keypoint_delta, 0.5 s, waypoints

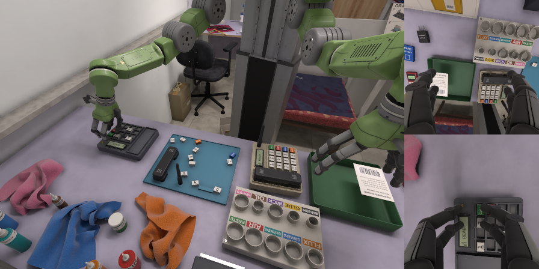R -381 514 579, -27 96 -1, 30 10 95, 33, tips 18 -24 147, 18 24 147, -18 24 147, -18 -24 147. L 324 362 271, 0 100 0, -98 0 22, 126, tips 18 74 147, 18 -74 147, -18 -74 147, -18 74 147. Base. Camera 579, -2 68 74, 100 3 0

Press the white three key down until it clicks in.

R501516500498499495501500504t500500500i500500500m500500501r500500500 L501500500 B500500500
